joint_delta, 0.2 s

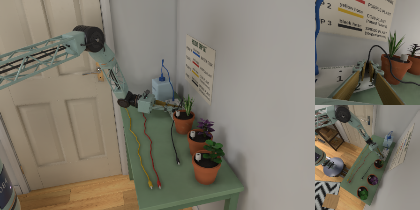R joints -44 80 78 -108 75 -21, 961 458 72, 90 -41 -13, -42 -91 0, 13. Torso joints 232. Camera 572 -754 776, 19 86 -47, 97 -22 -3

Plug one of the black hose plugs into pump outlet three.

R499501496504505500517
